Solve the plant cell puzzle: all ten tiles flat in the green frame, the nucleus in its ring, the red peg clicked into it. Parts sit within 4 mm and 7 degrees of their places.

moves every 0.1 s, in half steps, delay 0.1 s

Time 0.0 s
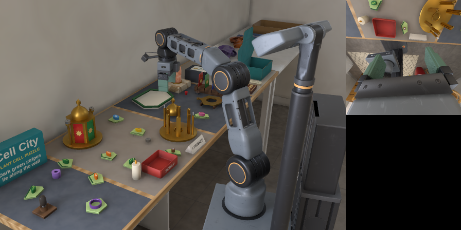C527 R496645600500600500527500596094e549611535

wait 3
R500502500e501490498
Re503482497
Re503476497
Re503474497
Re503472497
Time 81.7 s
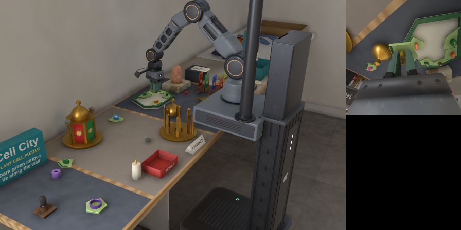C527 R480697714500600499435501576015e529585680

R532540615503450500500
R523552589503462500500
R515562558500476500500
R508560528500488500500
R502550510
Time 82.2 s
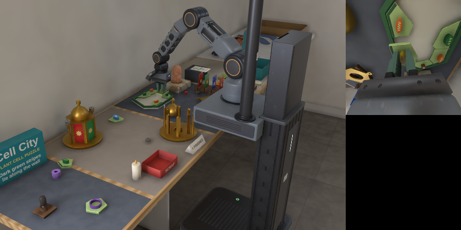C527 R487710737500600499413500550015e529597696

R500528500
hold
hold
hold
R499506502
R499514502500498500500
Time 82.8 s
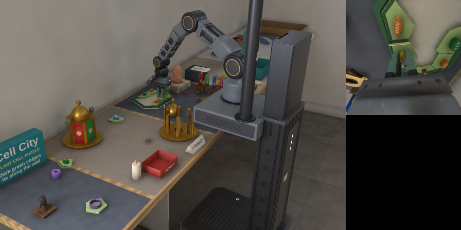C527 R487715737500600500413500549015e528602698

R499518502
R500514500
R503510500
R504508498
R503510500
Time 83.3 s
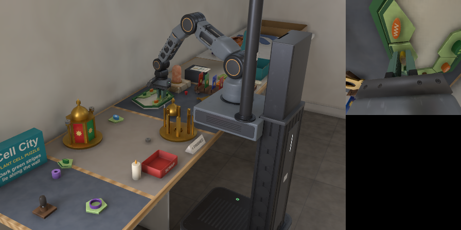C527 R487718737500600500413500548015e527604699

R500508500
R500504500
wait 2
R500500500500500500520
R500498500
hold
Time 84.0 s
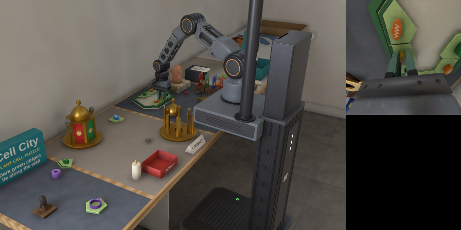C527 R487720737500600500413500548015e526605699

hold
hold
hold
hold
hold
R500476500500500500512
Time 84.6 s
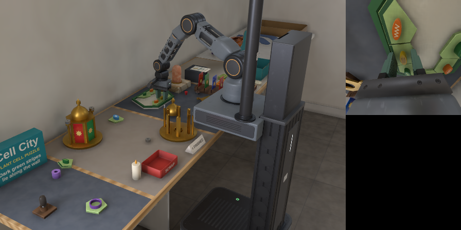C527 R487720737500600500413500548035e526605699

R498450496
R492428472500490500500
R485420444500478500500
R472432417500468500500
R462452401500460500500
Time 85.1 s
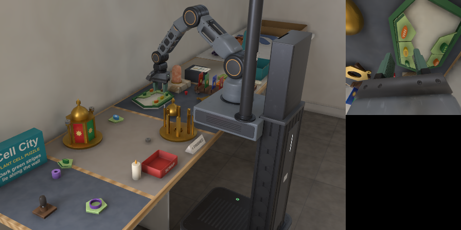C527 R484704729499600500408499539047e529594693

R450464396500456500500
R442468399500454500500
R434472402498452499500
R424474410498450499500
R416478416500450500500
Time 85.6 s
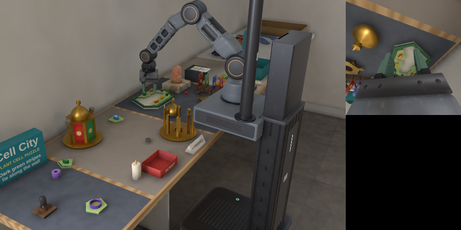C527 R469695702500600500400500498047e526587677

R410482424499452502500
R403486434499454502500
R397492442500454500500
R393506449500454500500
R395522459499458502500
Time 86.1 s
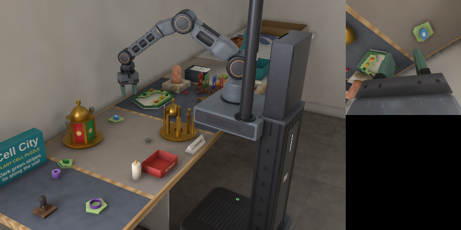C527 R443691684500600501411500455047e515595667

R422548474499470502500
R454566486499482502500
R481564497
R493548502500498500500
R499526502
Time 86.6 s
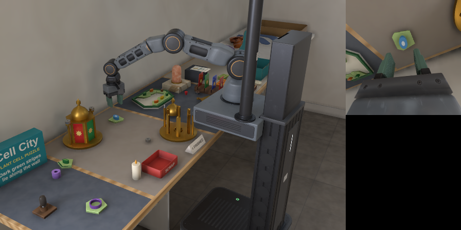C527 R429704679500600500422500438047e504616665

R500510500
hold
hold
R500524503499496502500
R499550504499492502500
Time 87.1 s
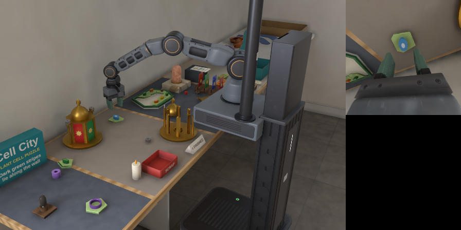C527 R429707679500600500422500437047e503619665

R500564503500494500500
R499560502
R500544500
R500528500
R500512500
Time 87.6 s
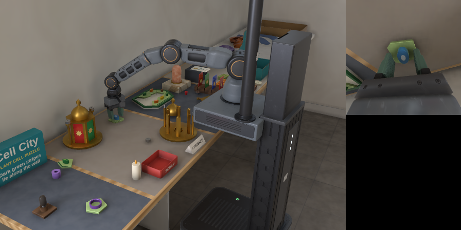C527 R429721680500600500424500435047e501629665

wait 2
R500500500500500500460
R500500500500500500460
R500500500500500500460
hold
R500500500500500500460
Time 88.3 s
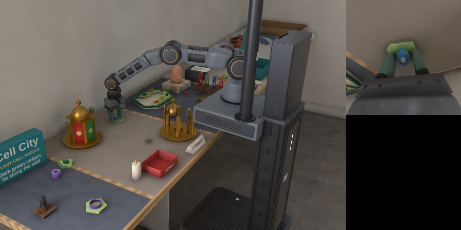C527 R428722680500600500424500435038e501630665

R500500500500500500467
hold
hold
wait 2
R502476501
R502446501
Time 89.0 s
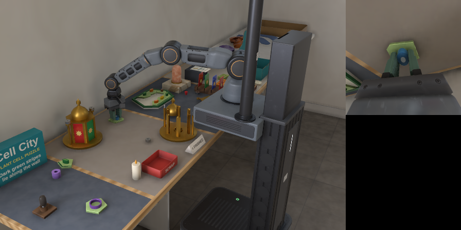C527 R429722679500600500424500435025e501630665

R509410502500506500500
R526392504500516500500
R555406510500536500500
R583434517498556499500
R594464523500570497500
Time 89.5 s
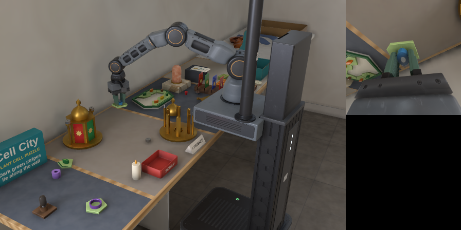C527 R437699681499600500413499450025e507609665

R594480529501574498500
R590492536501576498500
R585496540498576499500
R578500544498578499500
R573502550501578498500
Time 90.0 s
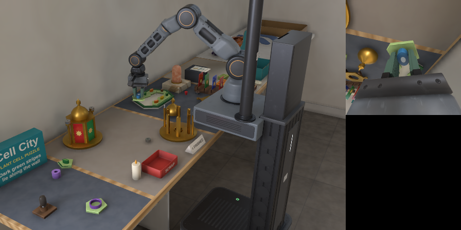C527 R461695690499600499401499517025e520590669

R565504557501578498500
R557506560500578500500
R548508566500578500500
R542508571500578500500
R535508576501578498500
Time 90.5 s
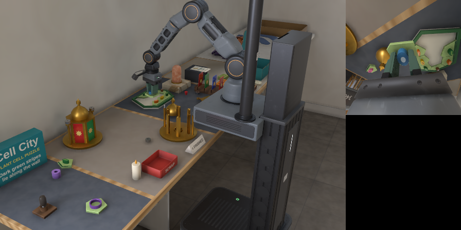C527 R476697706499600500438500578025e527585677

R528510580501578498500
R520510584500578500500
R513512588500578500500
R505512592500576500500
R498514594500574500500
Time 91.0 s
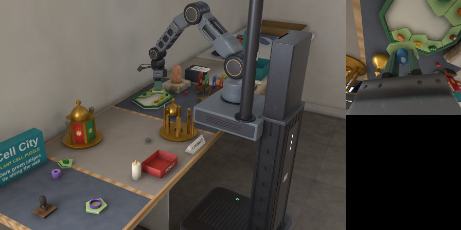C527 R483700728500600500506500600025e530590688

R491518598500572500500
R488524596501568498500
R488538577503554500500
R489550552502536501500
R493552526502518501500
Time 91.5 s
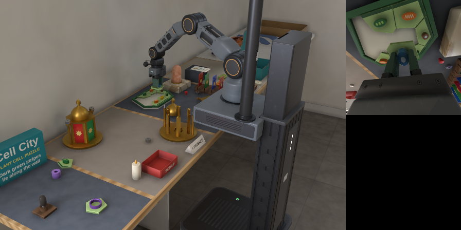C527 R480707751500600500560500580025e528605701

R496546507
R498526499
R498508499500500500500
hold
hold
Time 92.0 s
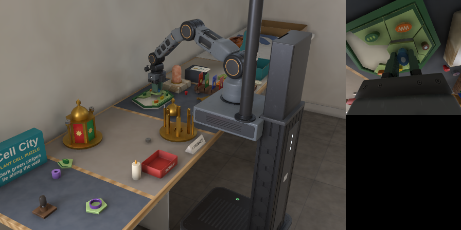C527 R480715753500600500564500577025e526613704

R501508498
R503514500
R503518500
R502514501
R500514500
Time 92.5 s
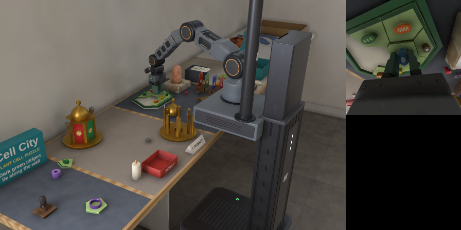C527 R480718753500600500564500577025e526615705

R500514500
R501510498
hold
hold
R500500500500500500520
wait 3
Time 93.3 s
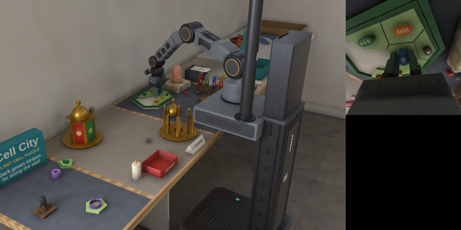C527 R480720753500600500564500577025e526617705

hold
hold
R500498500
hold
hold
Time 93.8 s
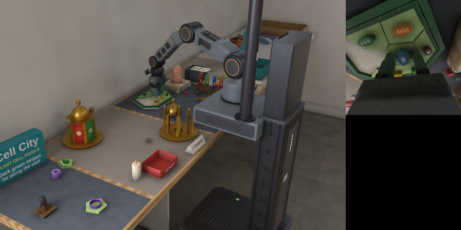C527 R480720753500600500564500577045e526617705

hold
R500474500
R507446498500498500500
R534420485500490500500
R566408470500480500500
R589408461500474500500
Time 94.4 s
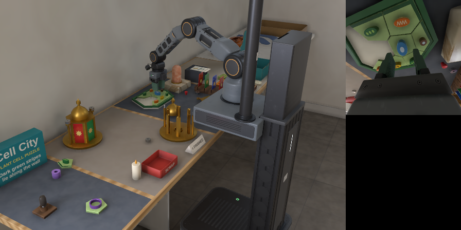C527 R483710752500600500562500579045e529607703

R599418456500472500500
R591432460498472499500
R578446465498476499500
R561460473498482499500
R543472481498486499500
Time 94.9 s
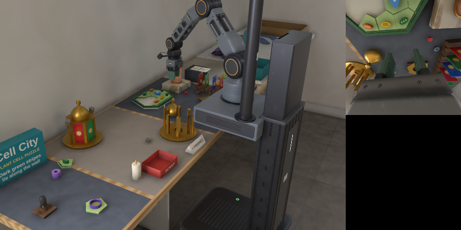C527 R506689742499600501542500591045e545582692

R522486490
R508496497
hold
hold
hold
B499500496
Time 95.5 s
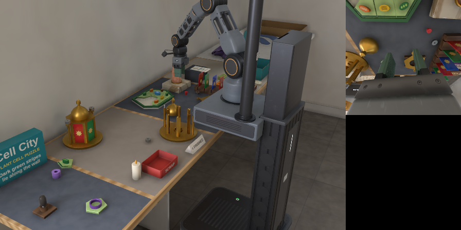C527 R512685739500600500536500593045e549577689

B498500491
B497500487
B496500485
B496500485
B497500487
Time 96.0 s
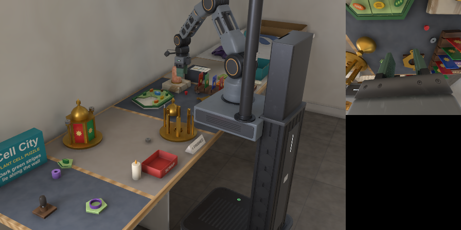C527 R516686741500600500539500592045e551577690

B498500490
hold
hold
B500500500
B500500499
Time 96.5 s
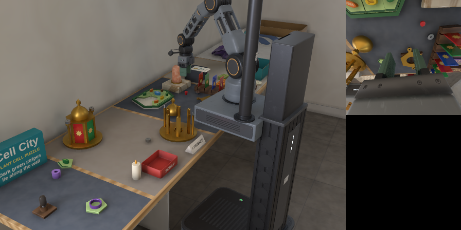C527 R520686742500600500542500591045e553577690

B500500498
B499500497
B499500497
B499500496
B499500496
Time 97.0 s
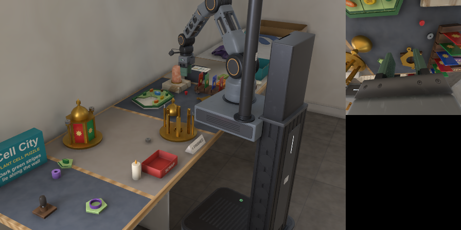C527 R521685743500600500542500591045e554577691

B499500495
B499500495
B499500494
B498500493
B498500493
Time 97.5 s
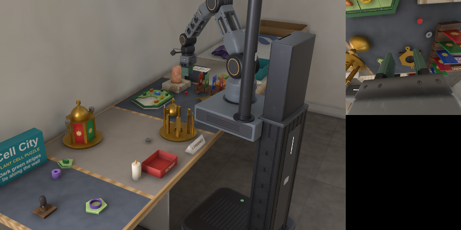C527 R523686744500600500544500590045e555577691

B498500493
B498500493
B498500492
B498500492
B498500492
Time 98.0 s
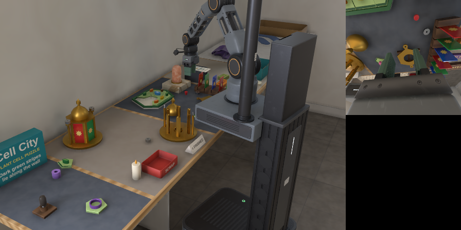C527 R527685745500600500547500588045e558577691

B498500491
B498500491
B498500491
B498500491
B498500491
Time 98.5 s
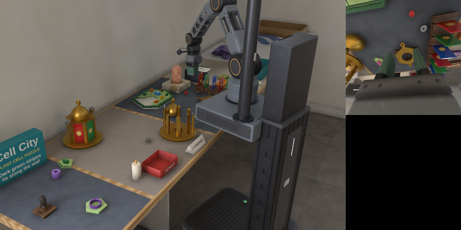C527 R531686746500600500550500587045e560577692

B498500491
B498500491
B498500491
B498500491
B498500491
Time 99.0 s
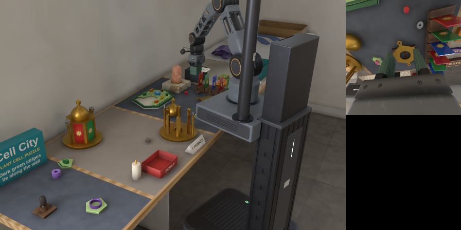C527 R536686747500600500552500585045e563577692

B498500491
B498500491
B498500492
B498500492
B498500493
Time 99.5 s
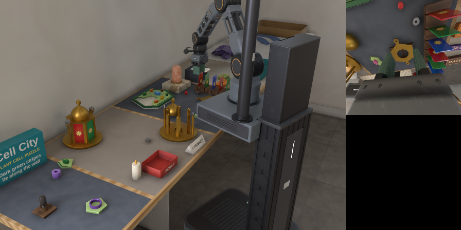C527 R540686748500600500555500583045e565577692

B498500493
B498500494
B498500494
B499500494
B499500494
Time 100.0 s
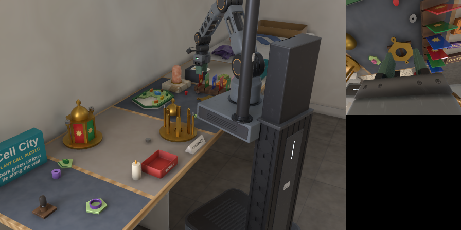C527 R543686749500600500557500582045e567577692

B499500495
B499500496
B499500497
B499500497
B499500497
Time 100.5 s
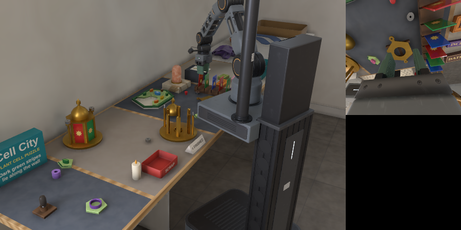C527 R545686749500600500558500581045e568577692

hold
B500500499
hold
B499500497
B498500490
